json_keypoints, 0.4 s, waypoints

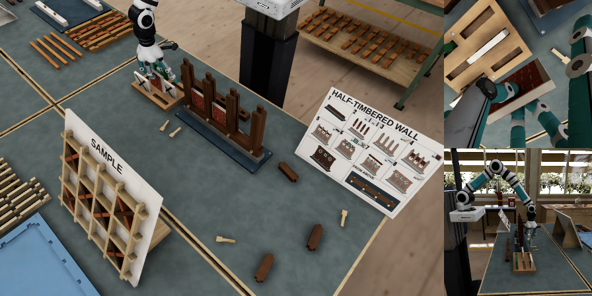R 601 -66 197, 0 0 -100, 100 -1 0, 9, tips 0 -13 146, 97 -31 142, 7 10 146, -7 10 146, -93 -30 144. Base. Camera 1118 806 1007, -43 -41 -81, -68 73 -1
{"arm": {"points": [600.9, -66.2, 316.6, 586.6, -66.1, 196.6, 615.8, -66.3, 196.6], "thumb": [0.0, -13.1, 146.2], "index": [96.7, -31.2, 142.2], "middle": [6.8, 10.1, 146.3], "ring": [-7.3, 10.1, 146.4], "little": [-93.4, -30.3, 143.8]}, "base": [0.0, 0.0, 0.000]}

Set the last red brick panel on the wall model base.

{"arm": {"points": [623.5, 34.3, 367.9, 612.7, 33.3, 247.9, 632.6, 33.4, 247.8], "thumb": [0.0, -2.1, 140.2], "index": [100.0, -32.3, 139.8], "middle": [2.8, 2.0, 141.4], "ring": [-4.1, 2.1, 142.1], "little": [-93.2, -30.3, 143.9]}, "base": [0.1, 0.1, 0.000]}
